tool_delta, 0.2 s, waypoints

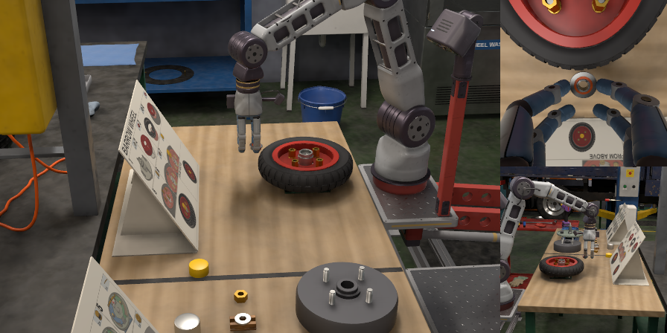R -12 742 1559, 0 100 0, 6 0 -100, 31, tips 18 -23 147, 18 23 147, -18 20 146, -18 -20 146. Base. Camera 866, 0 46 89, 100 1 0

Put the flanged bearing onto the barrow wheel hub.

R597497492500500499485t500503499i500495499m500500500r500500500 B500500500
